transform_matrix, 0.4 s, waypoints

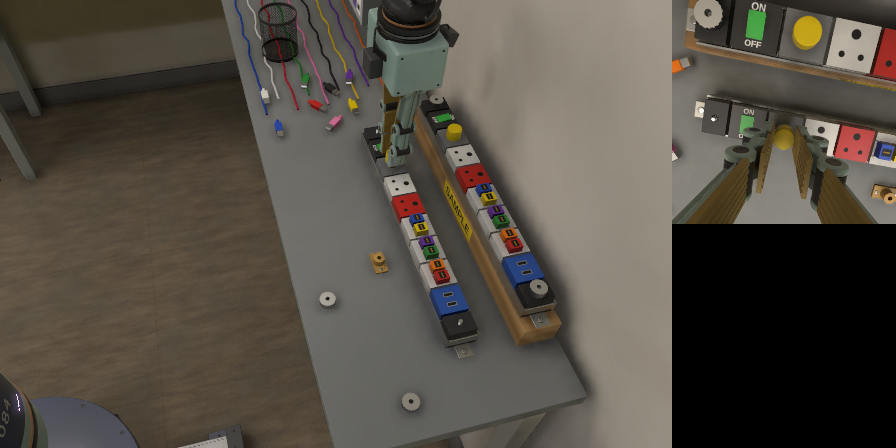R 825 245 79, 0 0 -100, 5 -100 0, 23. Base. Camera 532 -459 817, 16 60 -78, 97 -25 1
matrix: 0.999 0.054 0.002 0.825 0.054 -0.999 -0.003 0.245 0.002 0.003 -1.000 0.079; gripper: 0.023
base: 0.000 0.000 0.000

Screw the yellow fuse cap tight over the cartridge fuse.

matrix: 0.999 0.051 0.002 0.826 0.051 -0.999 0.003 0.246 0.003 -0.003 -1.000 0.068; gripper: 0.014
base: 0.001 0.000 0.000
